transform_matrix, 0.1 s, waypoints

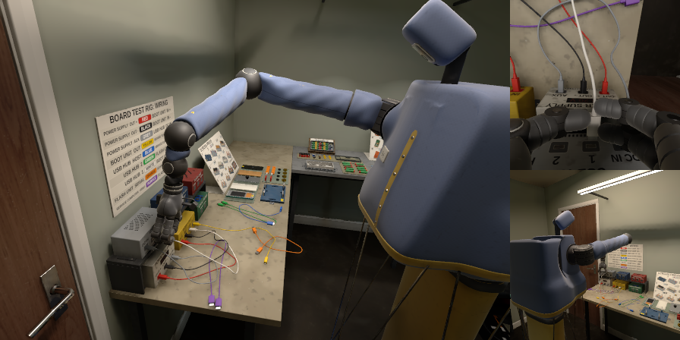R 842 43 163, 13 9 -99, 8 99 11, 5, tips 0 -16 160, 15 8 161, -15 14 161. Base. Camera 532 771 739, 4 -92 -38, -100 -6 5
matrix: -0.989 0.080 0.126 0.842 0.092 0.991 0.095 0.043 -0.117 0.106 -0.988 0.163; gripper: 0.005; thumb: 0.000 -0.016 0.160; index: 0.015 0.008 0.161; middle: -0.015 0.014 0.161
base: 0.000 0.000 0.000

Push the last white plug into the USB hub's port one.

matrix: -0.989 0.079 0.123 0.857 0.089 0.993 0.081 0.041 -0.116 0.091 -0.989 0.157; gripper: 0.000; thumb: 0.000 0.003 0.147; index: 0.015 -0.007 0.152; middle: -0.015 -0.001 0.152
